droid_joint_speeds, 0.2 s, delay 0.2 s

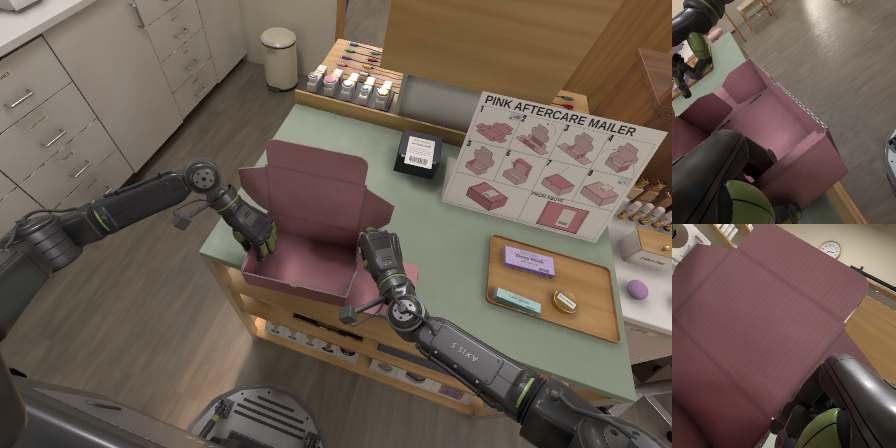R joints 77 59 -111 114 -37 -29 116, 521 -138 947, 52 33 -78, 66 42 62, 0, tips 21 44 80, 17 48 124, 6 43 75, -10 40 66, -22 39 60. L joints 51 35 -57 88 92 -77 -52, 447 97 882, -10 -1 -99, 7 100 -2, 4, tips 16 -40 124, 21 -61 125, 4 -58 125, -12 -56 121, -28 -59 109. Torso joints 455. Base. Camera 146 -167 1580, 54 13 -83, 32 -95 5

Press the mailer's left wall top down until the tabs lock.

[-0.12, -0.02, 0.05, -0.05, -0.13, -0.01, 0.06, 1.00, 0.000, 0.000, 0.000, 0.000, 0.000, 0.000, 0.000, 0.000, 0.000, 0.000, 0.000, 0.000, 0.000, 0.000, 0.000, 0.00, 0.00, 0.00, 0.00, 0.00, 0.00, 0.00, 1.00, 0.000, 0.000, 0.000, 0.000, 0.000, 0.000, 0.000, 0.000, 0.000, 0.000, 0.000, 0.000, 0.000, 0.000, 0.000, 0.000, 0.000, 0.000, 0.00]
